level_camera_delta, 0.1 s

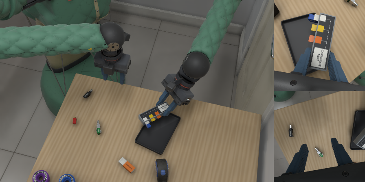R -65 998 739, 1 100 0, 96 -1 -28, 50. L 109 1088 675, -47 84 -28, -51 0 86, 35. Camera 1168, 1 82 57, 100 -1 0

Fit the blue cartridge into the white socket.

R500500500500500500500 L498518485499476501490
